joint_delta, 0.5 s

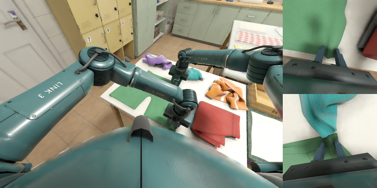R joints 87 26 -115 58 -78 65 -118, 585 -224 835, 1 1 -100, -53 -85 -1, 32. L joints 86 -17 -113 82 -91 68 -111, 307 -156 834, 0 0 -100, -53 -85 0, 33. Torso joints 411. Base. Head 0 52. Camera 104 1 1332, 62 0 -78, 0 -100 0

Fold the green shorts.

R494496501488504502492503 L496500499496501498497499 B500500500
